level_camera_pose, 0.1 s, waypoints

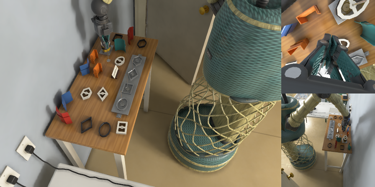R -186 833 967, 0 100 0, 88 0 47, 2. Base. Camera 1811, 1 80 60, 100 -1 0
R453708492500600500588500547002 B500500500

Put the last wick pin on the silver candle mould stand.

R470705493500600500589500546000
